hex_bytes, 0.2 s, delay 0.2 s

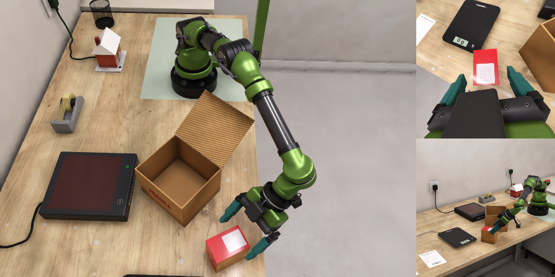R 75 748 266, -54 76 -35, -54 0 84, 94. Camera 846, 0 81 59, 100 0 0

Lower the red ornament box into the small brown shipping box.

7FF8068C3800800800000
